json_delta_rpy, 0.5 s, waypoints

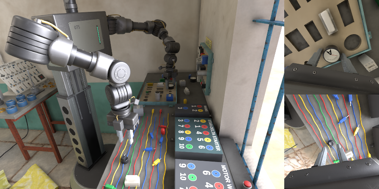R 519 -281 106, 0 0 -100, 99 14 0, 32. L 433 429 38, 0 0 -100, 34 94 0, 61. Base. Camera 872 -696 555, -48 77 -43, 87 49 -8

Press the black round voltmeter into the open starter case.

{"right": {"position": {"x": 0.1, "y": 0.1, "z": -0.2}}, "left": {"position": {"x": 13.5, "y": 29.7, "z": 31.6}, "rotation": {"roll": -0.4, "pitch": -1.4, "yaw": 3.5}}}
